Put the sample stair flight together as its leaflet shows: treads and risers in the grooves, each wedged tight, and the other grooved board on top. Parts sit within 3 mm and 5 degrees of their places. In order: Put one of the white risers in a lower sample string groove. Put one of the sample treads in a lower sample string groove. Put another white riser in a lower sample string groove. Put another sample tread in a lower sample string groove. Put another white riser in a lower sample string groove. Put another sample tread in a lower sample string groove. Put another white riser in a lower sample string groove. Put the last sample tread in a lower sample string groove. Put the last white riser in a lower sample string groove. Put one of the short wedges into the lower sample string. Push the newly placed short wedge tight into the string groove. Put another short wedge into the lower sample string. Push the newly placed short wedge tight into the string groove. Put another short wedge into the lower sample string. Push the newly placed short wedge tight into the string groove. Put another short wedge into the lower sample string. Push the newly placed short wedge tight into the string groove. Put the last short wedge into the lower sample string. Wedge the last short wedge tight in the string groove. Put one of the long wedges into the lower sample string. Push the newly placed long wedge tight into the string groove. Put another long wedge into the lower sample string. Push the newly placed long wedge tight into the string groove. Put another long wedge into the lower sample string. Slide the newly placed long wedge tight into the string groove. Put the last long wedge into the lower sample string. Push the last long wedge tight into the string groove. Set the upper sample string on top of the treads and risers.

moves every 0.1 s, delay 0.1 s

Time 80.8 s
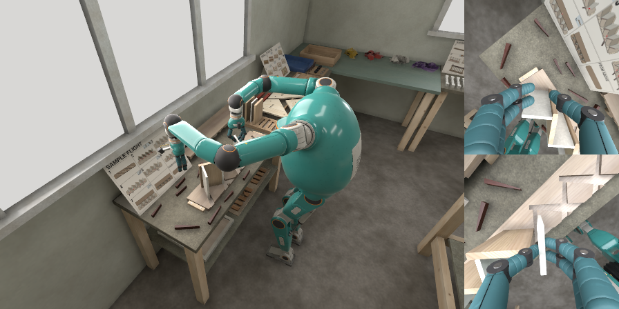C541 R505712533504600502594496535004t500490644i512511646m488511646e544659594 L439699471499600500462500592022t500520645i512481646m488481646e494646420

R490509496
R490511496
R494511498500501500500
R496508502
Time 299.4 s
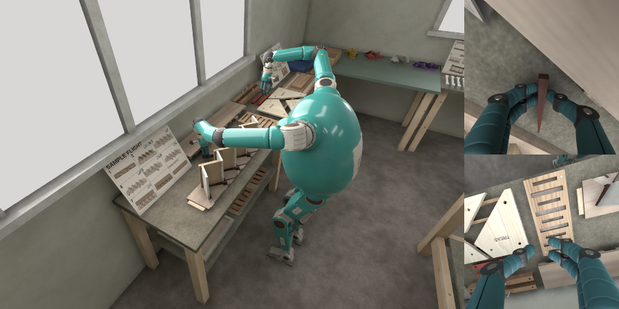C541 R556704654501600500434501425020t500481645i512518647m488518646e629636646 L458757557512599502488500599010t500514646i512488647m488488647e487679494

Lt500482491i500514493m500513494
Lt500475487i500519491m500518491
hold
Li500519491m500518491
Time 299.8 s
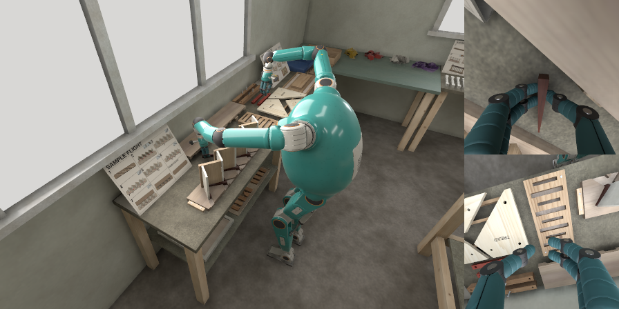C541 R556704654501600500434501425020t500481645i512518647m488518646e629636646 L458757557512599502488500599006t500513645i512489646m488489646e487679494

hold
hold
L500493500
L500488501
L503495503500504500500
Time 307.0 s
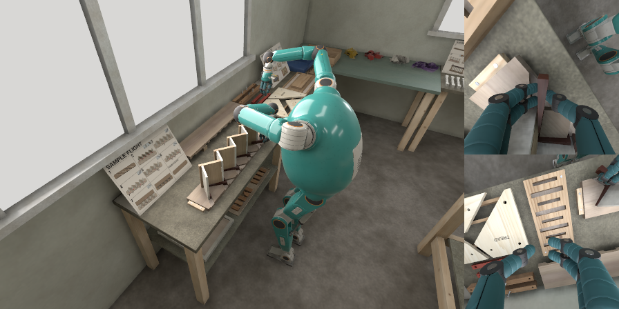C541 R556704654501600500434501425020t500481645i512518647m488518646e629636646 L548752586487599504531508405006t500512645i512489646m488490646e511671530

L500507500
hold
hold
hold
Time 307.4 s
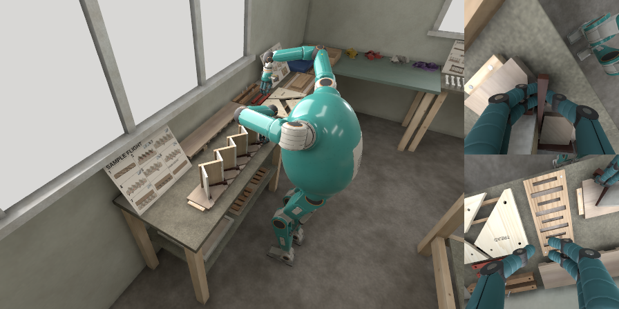C541 R556704654501600500434501425020t500481645i512518647m488518646e629636646 L549755586487599504531508405006t500512645i512489646m488490646e512672530

Lt500488495i500510496m500509496
Lt500501500i500501500m500501500
Lt500502500i500499500m500499500
Lt500503500i500497500m500497500
Lt500503500i500496500m500496500
Li500496500
Li500496500
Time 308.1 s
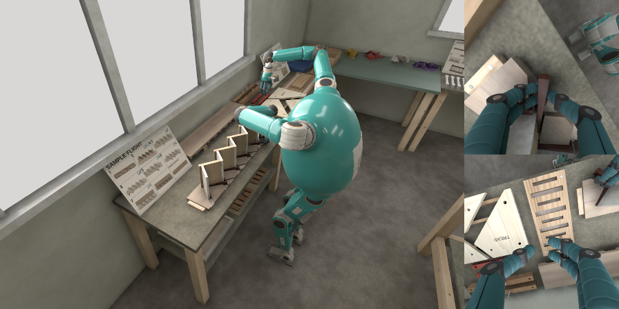C541 R556704654501600500434501425020t500481645i512518647m488518646e629636646 L549755586487599504531508405015t500517645i512486646m488485646e512672530

Lt500500499
Lt500499500i500495501
hold
Li500495501
Li500495501
hold
Li500494502
L502497501499500500500
L507491503
L514488503499501499500
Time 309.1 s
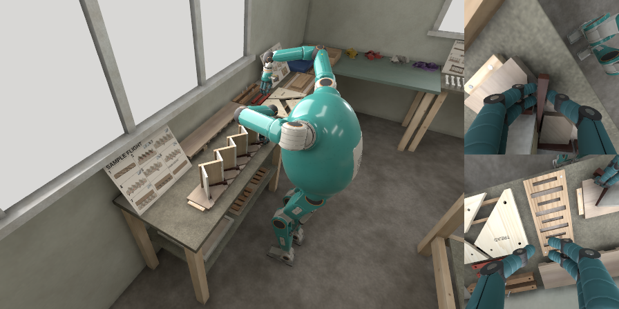C541 R556704654501600500434501425020t500481645i512518647m488518646e629636646 L549754586487599503531507405016t500516645i512482647m488485646e512671531

L522491501498501497500t500501500i500499500m500498500
L527496500498501497500t500502500i500502499
L529499499498501497500m500498500
L524502499498501497500
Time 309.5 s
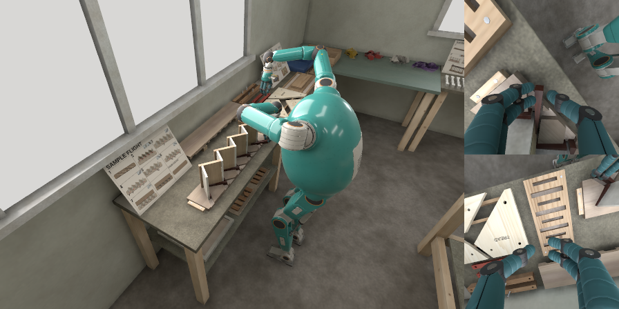C541 R556704654501600500434501425020t500481645i512518647m488518646e629636646 L559750587490600501530504405019t500518645i512481647m488483646e517671534

L515508499498501497500m500499500
L505510498t500501500
L497507497
L490503497
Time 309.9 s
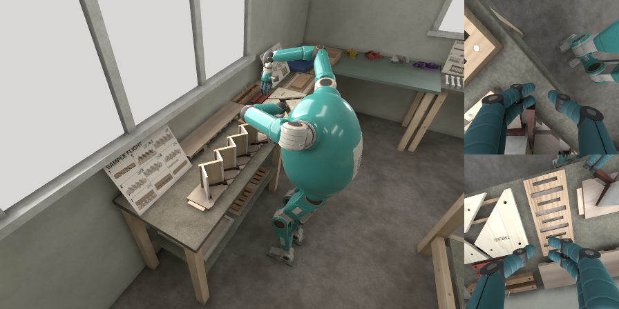C541 R556704654501600500434501425020t500481645i512518647m488518646e629636646 L565753586494600499529501404020t500519645i512482646m488482647e519674535

L488501496
L485500495
L481500494
L479500494
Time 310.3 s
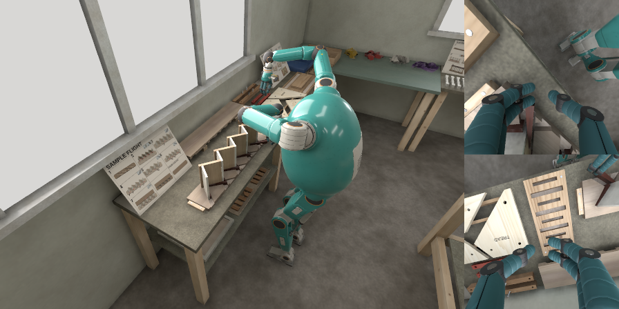C541 R556704654501600500434501425020t500481645i512518647m488518646e629636646 L559754584494600499529501404020t500519645i512482646m488482647e514673531

L481501494
L484501495
L487501496
L490501497
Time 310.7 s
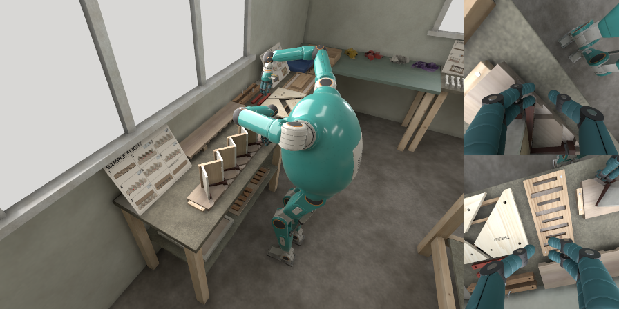C541 R556704654501600500434501425020t500481645i512518647m488518646e629636646 L551754582494600499529501404020t500519645i512482646m488482647e509672528

L492501498
L495500498
L497500499
hold
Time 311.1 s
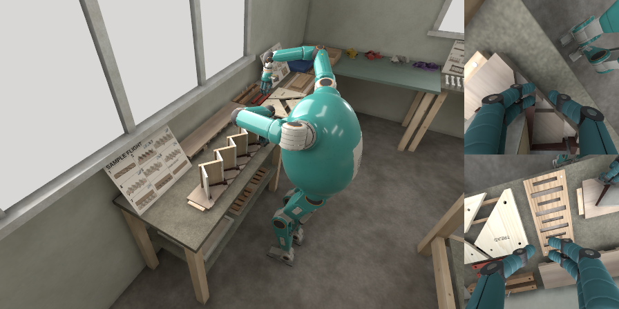C541 R556704654501600500434501425020t500481645i512518647m488518646e629636646 L548754581494600499528501404020t500519645i512482646m488482647e507672527

hold
L505499502
L513497504
L519492506
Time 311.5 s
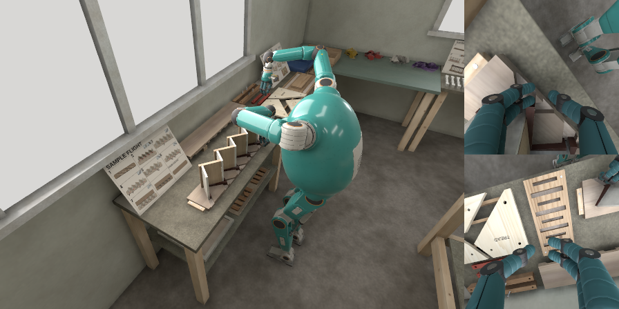C541 R556704654501600500434501425020t500481645i512518647m488518646e629636646 L551754582494600499529501404020t500519645i512482646m488482646e509672528

L520488506500499500500
L511486503499497499500
L500487500499494499500
L496487499500492499500
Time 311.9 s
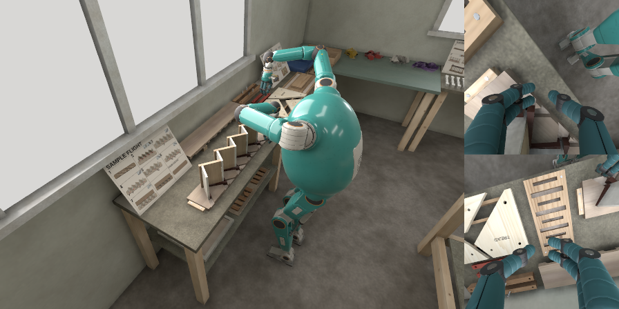C541 R556704654501600500434501425020t500481645i512518647m488518646e629636646 L555748583494600498533500406020t500519645i512482646m488482646e511669530

L498487500500493499500
L499492501500496499500
hold
hold
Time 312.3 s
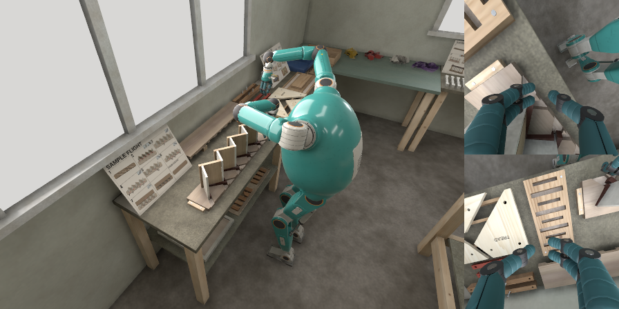C541 R556704654501600500434501425020t500481645i512518647m488518646e629636646 L555744583496600498540499408020t500519645i512482646m488482646e510668530

hold
B501499500
B502495500
B504489500
B507483500
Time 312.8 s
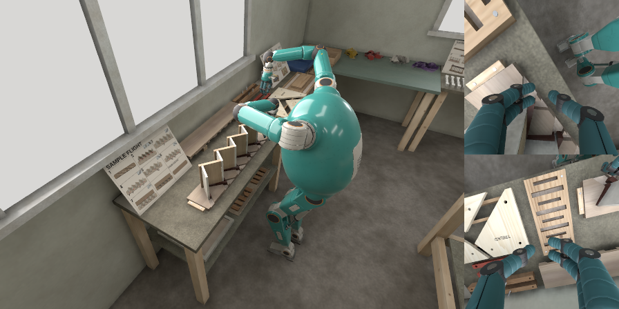C541 R556704656501600500434501425020t500481645i512518647m488518646e630636648 L555744585496600498540499408020t500519645i512482646m488482646e511668532

B509478500
B511474500
B512470500
B513468500
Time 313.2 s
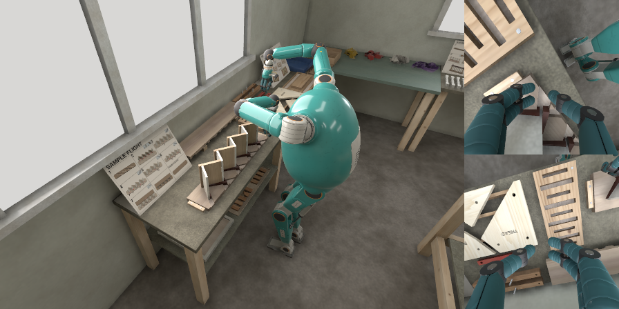C541 R558704667501600500434501425020t500481645i512518647m488518646e631636657 L557745595496600498540499408020t500519645i512482646m488482646e512668541

B514466499
B514465499
B514465500
B514467500
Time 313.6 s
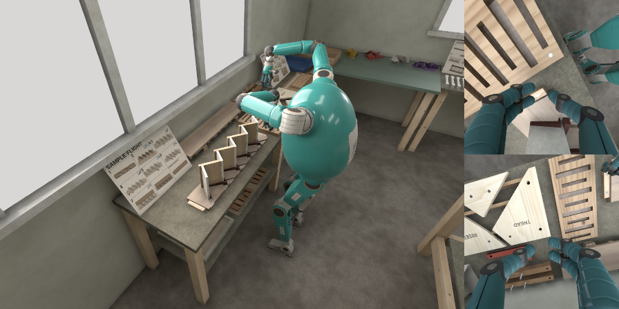C541 R561704685501600500434501425020t500481645i512518647m488518646e634636677 L560745614496600497539499408020t500519645i512482646m488482646e515668561

B513469500
B512471500
B511475500
B509479500
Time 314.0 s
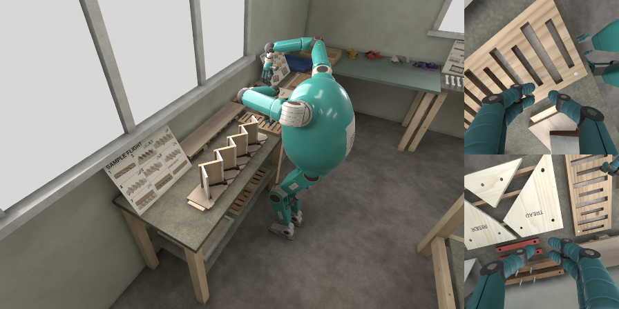C541 R563704698501600500434501425020t500481645i512518647m488518646e636636688 L562745627496600497539499408020t500519645i512482646m488482646e517668572

B506484500
B504490500
hold
hold
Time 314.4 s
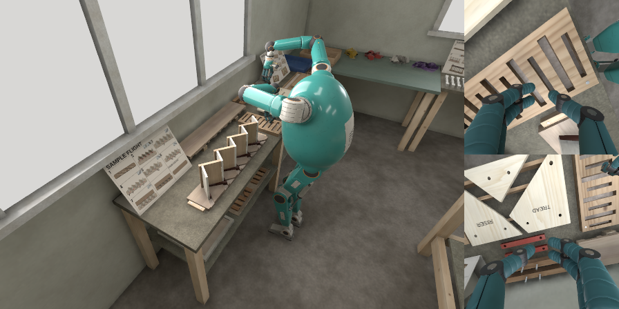C541 R564704705501600500433501425020t500481645i512518647m488518646e637636696 L563745634496600497539499408020t500519645i512482646m488482646e518668580

hold
hold
hold
R504501500500503499500t500497500i500502500m500503500 L499498508500498500500t500503500i500497500m500497500
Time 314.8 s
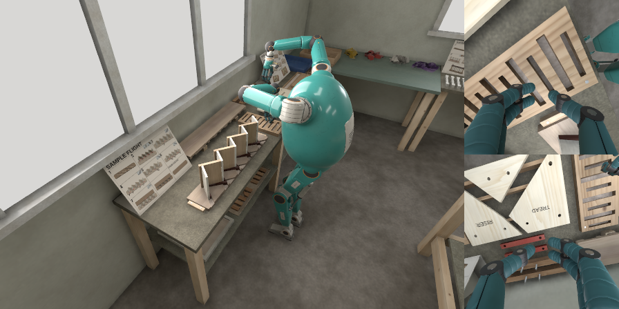C541 R564704704501600500433501425020t500481645i512518647m488518646e637636696 L563745633496600497539499408020t500519645i512482646m488482646e518668580

R507503498501507499500t500489500i500511500m500511500 L496497514500495499500t500512500i500488500m500488500
R504506497501512498500t500483500i500517500m500517500 L486501514500492499500t500520500i500480500m500480500
R497509496501516497500 L476507509500490499500t500525500i500475500m500475500
R492510495501517496500m500509500 L470507502500488498500t500527500i500472500m500472500
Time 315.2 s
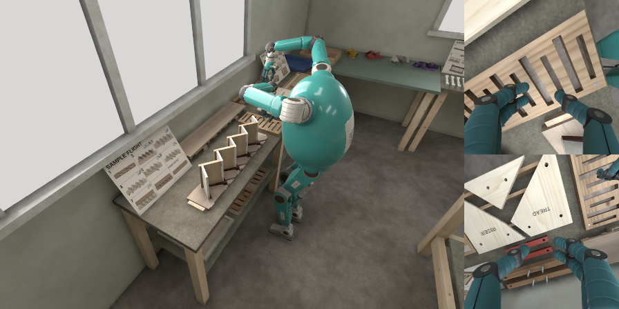C541 R565707703504600501422504438047t500467646i512532647m488531646e636637696 L557745638498600497550498413055t500537645i512465647m488465647e518669580

R490511495501518496500 L468504495500487498500t500520500i500479500m500479500
R490511495501518497500 L469502490500487498500
R491511495501518497500 L470501487501488498500t500505500
R490511495501517496500 L470500485501488498500
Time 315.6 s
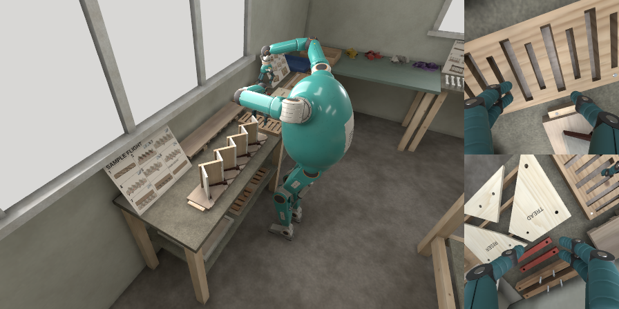C541 R561712701510600501408510462054t500464645i512535647m488535646e629639697 L543746635502600497565497424094t500556645i512445647m488445647e510670572

R489511495500518496500 L470499484500488498500
R489511495500518496500 L471499484500488498500
R489511496500518496500e480504499 L472499483500488499500
R489510496499518497500e481502498 L473498482500488499500
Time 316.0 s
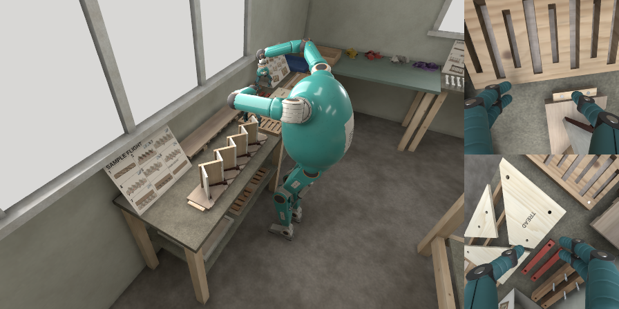C541 R557717699516599498402516488054t500464645i512535647m488535646e620641697 L530746628505600498578495438095t500557646i512444647m488444647e501669561

R488510496499517497500 L472497482501489498500
R489511495499517497500 L472498482501489498500
R489513495499518496500 L473499481500489498500
R488511496498518497500 L473497481500489499500
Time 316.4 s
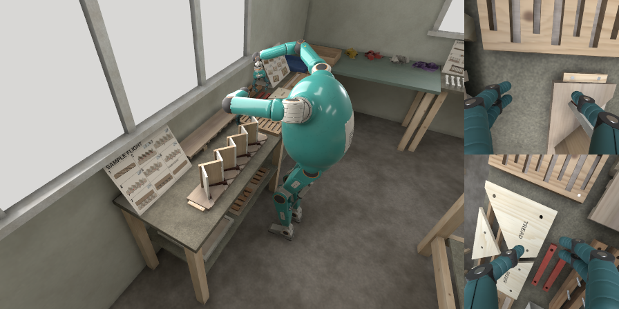C541 R552721697520598491404521515054t500464645i512535647m488535646e612644696 L518745619508600501588493453095t500557646i512444647m488444647e495668549

R489510496498518497500 L474497481501489499500
R489510496498518497500 L474497480501488499500
R489511496498517497500 L474497480500489499500
R489511496497517498500 L474497480501489499500
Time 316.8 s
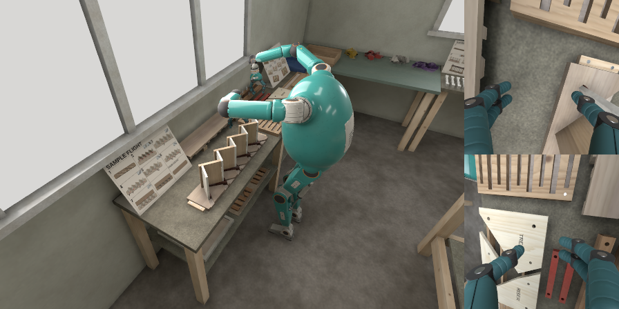C541 R547726695521596483412527540054t500464645i512535647m488535646e605649695 L506743611509600503595492468095t500557646i512444647m488444647e490667538

R489511497497518498500 L474497480501489499500
R489510497497518498500 L474497480501489499500
R489510497497518498500e490506497 L474497480501489499500
R489510497497518498500 L474497479501489499500
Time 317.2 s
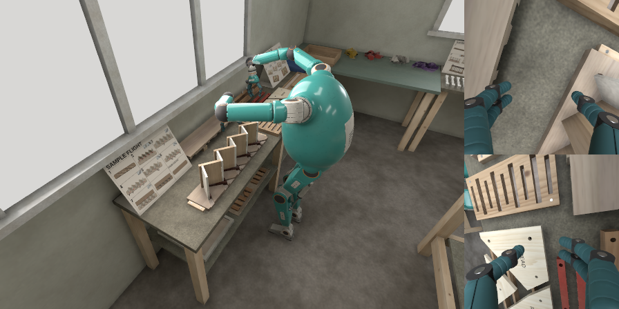C541 R542731693518594472428532561054t500464645i512535647m488535646e600653693 L494742602510599507598491485095t500557646i512444647m488444647e488666526

R489509498497518498500 L474497479501489499500
R490509498497518499500 L474496480501489499500
R490509498497517500500 L474497480501489499500
R490509499496517500500 L475497480501489499500
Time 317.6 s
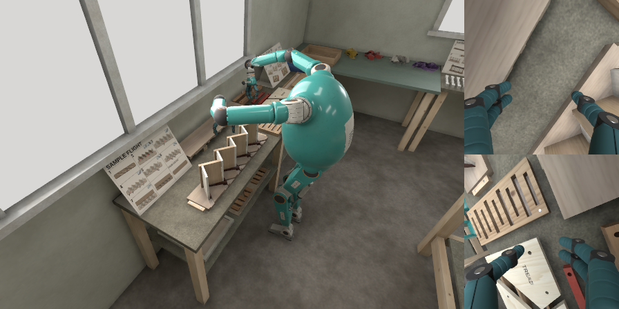C541 R537735692512593464448536577054t500464645i512535647m488535646e598657693 L483740593510599510599490502095t500557646i512444647m488444647e487664515

R489508499496518499500 L475497480502489499500
R490507501496518500500 L474496480502490500500
R490505502496518500500 L474497479501489500500
R490503504496518501500 L475497480501489499500
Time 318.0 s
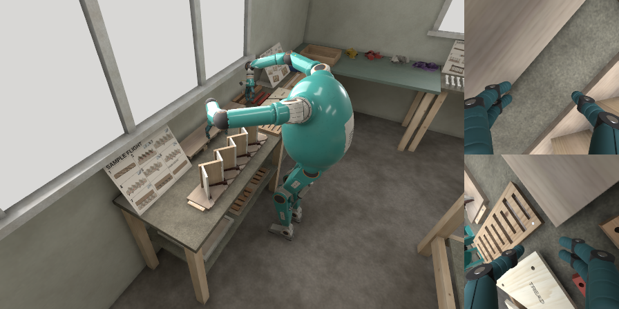C541 R532738692501590456471542586054t500464645i512535647m488535646e597661692 L471739584509599514598488518095t500557646i512444647m488444647e488663507

R490501506496517501500 L475497480501489499500
R488499507497518501500e501501501 L475497480502489500500
R486499505496518501500e501500500 L474497479502489500500
R485498504496518502500 L474497479501488500500
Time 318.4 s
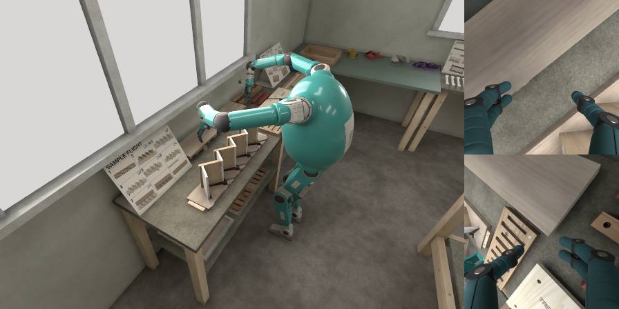C541 R526738694487587453495547588054t500464645i512535647m488535646e598662693 L460737575507598518593487534095t500557646i512444647m488444647e489663500

R484498504497518502500 L474497481501488500500
R482496504497518502500 L474497481502488500500e502495492
R481496503496518502500 L476498483502488500500
R479496502497518502500 L482499494501488501500
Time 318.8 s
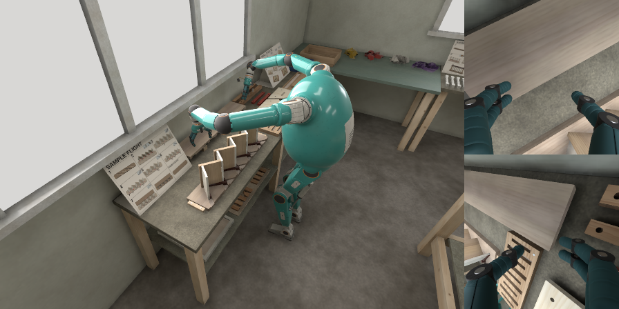C541 R518736696472584454517552584054t500464645i512535647m488535646e599663693 L448736567504597522585485551095t500557646i512444647m488444647e489661496

R480497501497517502500 L491503505501489501500
R483499501498514502500 L493501510502487502500
R488502501499510502500 L492498507502483502500
R493502500499505502500 L489497504502482501500
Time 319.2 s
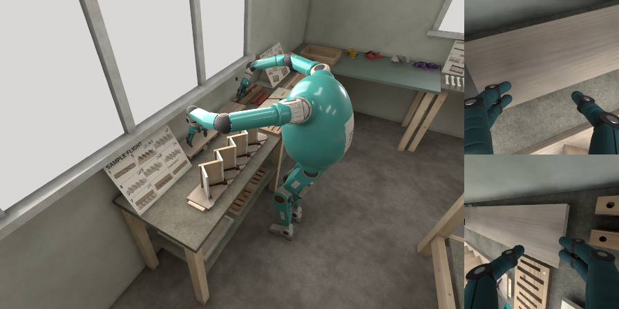C541 R511736696461582458533554577054t500464645i512535647m488535646e598663693 L444736570498597524575485565095t500557646i512444647m488444647e489662498

L487498501502483501500
L489500500502486501500
L492502500502489501500
L496503500501494501500
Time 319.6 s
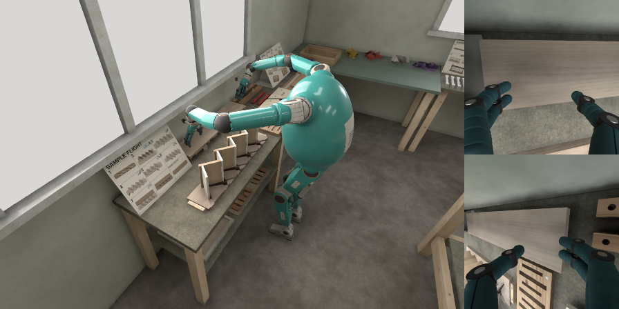C541 R509736696459581459534556576054t500464645i512535647m488535646e598664693 L439736570492596526557483580095t500557646i512444647m488444647e489661498

hold
hold
hold
R500498500 L500498500
R500497500e502496505 L500497500e498500497
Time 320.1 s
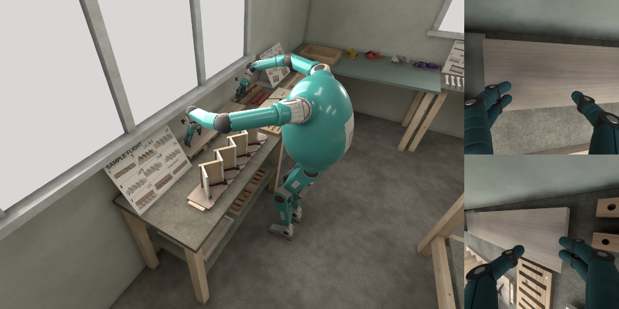C541 R509736696459581459534555576054t500464645i512535647m488535646e599664693 L439736570490596526555483582095t500557646i512444647m488444647e489662498

Re504498509 L499497500e496503495
Re506503511 Le495507493
Re507503511 Le495507492
Re506505510 L500498501e495509493
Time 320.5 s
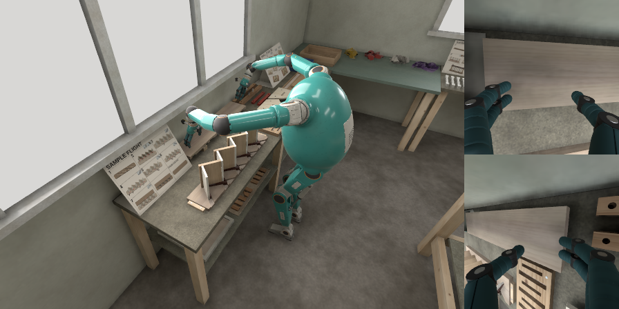C541 R509736696459581459534555576054t500464645i512535647m488535646e600665697 L439736570490596526555483582095t500557646i512444647m488444647e487664495

R500498500e505507508 Le496511494
R500499500500500500500e505507506 L499498501e497510495
R500500500e503507505 L499500500e498509497
R500502500e502507503 Le498508498
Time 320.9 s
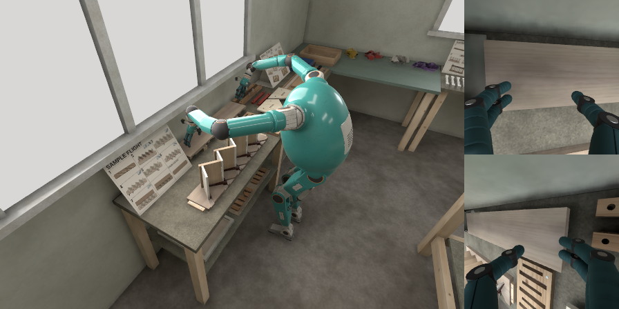C541 R509736696459582459534555576054t500464645i512535647m488535646e602667699 L439736570490596526555483582095t500557646i512444647m488444647e486668494

L500500500
L500501500
R500500500
hold
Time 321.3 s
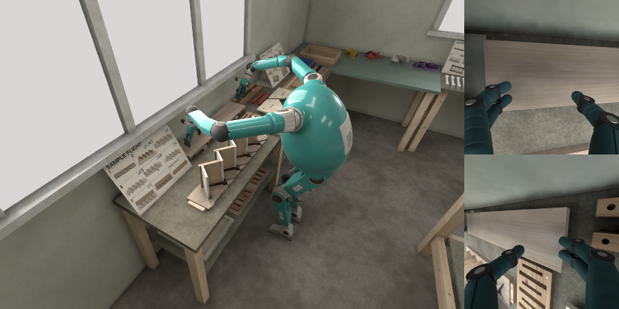C541 R509736696459582459534555576054t500464645i512535647m488535646e603668700 L439736570490596526555483582095t500557646i512444647m488444647e485670493

hold
hold
hold
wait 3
R500509500500500499500
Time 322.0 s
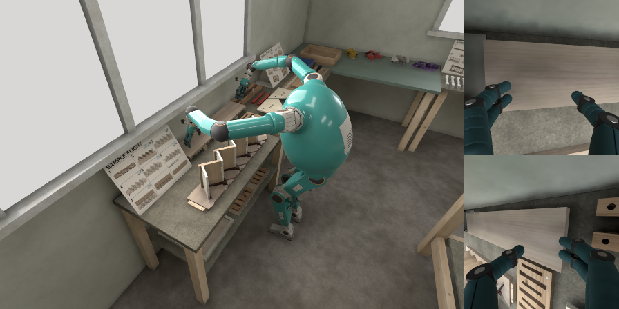C541 R509736696459582459534555576054t500464645i512535647m488535646e603669700 L439736570490596526555483582095t500557646i512444647m488444647e485670493

R500518501
R500523502499500499500
R500524502497500499500
R500524501495500499500
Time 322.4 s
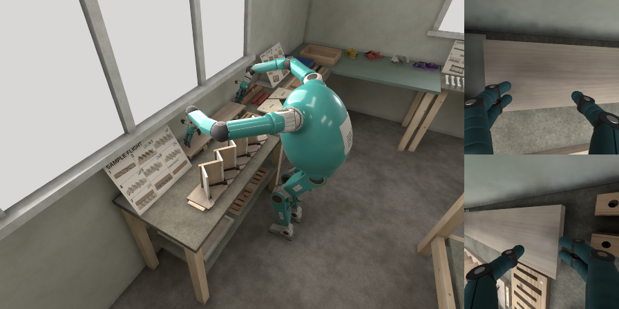C541 R509744697460582458535556575054t500464645i512535647m488535646e601672700 L439736570490596526555483582095t500557646i512444647m488444647e485670493

R499522500493499499500
R496517498490499499500
R494513494488499499500
R493507492490500498500
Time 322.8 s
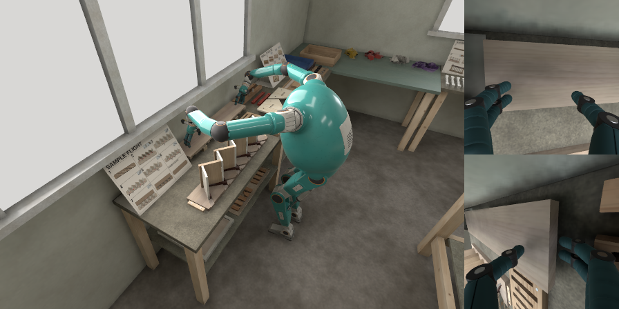C541 R509752696462576447535565568054t500464645i512535647m488535646e596681698 L439736570490596526555483582095t500557646i512444647m488444647e485670493

R494503493492500498500
R496501496495500499500
hold
hold
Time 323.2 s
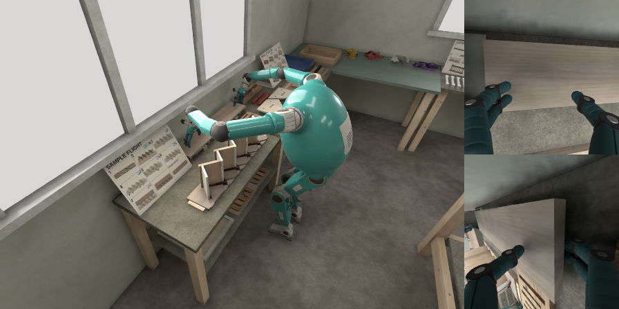C541 R506753693464571440537570561054t500464645i512535647m488535646e589687694 L439736570490596526555483582095t500557646i512444647m488444647e485670493

hold
Rt500508500i500491500m500492500
Rt500512500i500488500m500488500
Rt500512500i500488500m500488500
Rt500512500i500488500m500488500
Rt500502499i500499499m500500499
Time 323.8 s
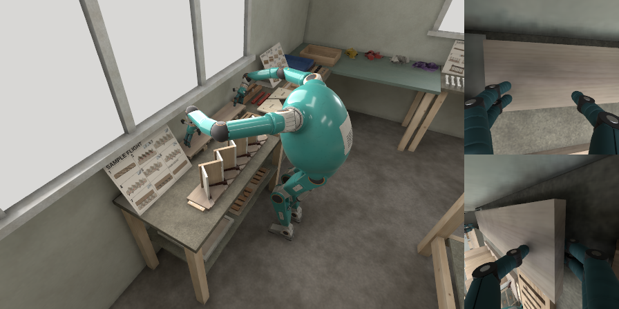C541 R506753693464571440536570561036t500473646i512526647m488525646e589687694 L439736570490596526555483582095t500557646i512444647m488444647e485670493

Rt500505498i500498499m500499499
Rt500506497i500497498m500498498
Rt500512497i500492498m500492499
Ri500491498
Rt500512497i500491498m500491498
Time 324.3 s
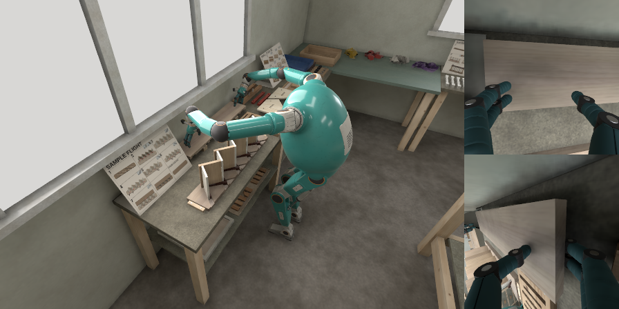C541 R506753693464571439536571561031t500475645i512523646m488523646e589687694 L439736570490596526555483582095t500557646i512444647m488444647e485670493

Rt500512497i500491498
Rt500513496i500490497m500491497
Rt500514496
hold
Rt500516495i500489497m500489497
hold
Rt500517495i500487497m500488497
hold
Rt500518494i500486496m500487496
hold
Rt500520493i500485495m500485495
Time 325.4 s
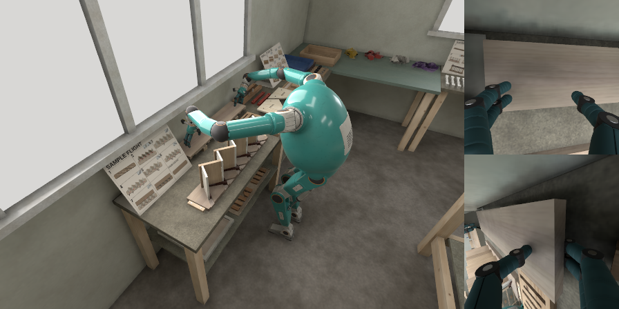C541 R506753693463570439536571560029t500476645i512522647m488522646e589687694 L439736570490596526555483582095t500557646i512444647m488444647e485670493

R502499499e506500503
R505496497502501499500t500521492i500483494m500484494e514497507 L500500500501500499500
R509492494503502498500e522491510 L499500501502501498500
R513486492504503498500t500522492i500482494m500482494e527485512 L497500501502501498500
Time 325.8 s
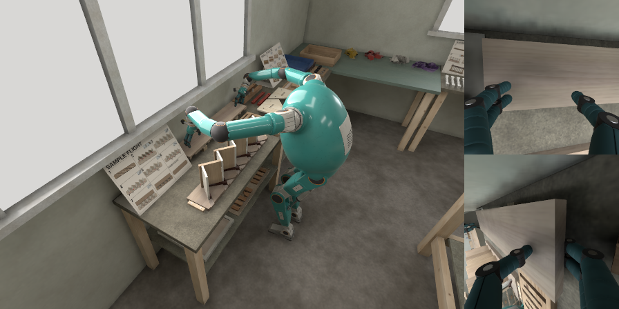C541 R509752692463571440538570560028t500477645i512522647m488522646e595687697 L438736570491596528555481581095t500557646i512444647m488444647e485671493

R515486494504503498500i500481493m500481493 L497502501503502497500
R515488500503503498500t500523491i500480493 L497502501504502496500
R515493509 L497503501504502496500
R514496518t500524490i500479492m500480492 L496502502503503496500
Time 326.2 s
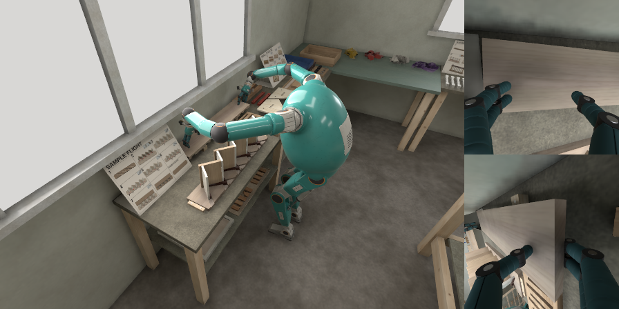C541 R514747690461573443541569560027t500478644i512522647m488522646e603682700 L437737571497595532556475579095t500557646i512444647m488444647e485672494

R513498522 L496502502503503496500
R512499522 L497502501503502496500
R510499519 L498502501502501497500
R508499514t500522492m500479492 L498501501502501498500
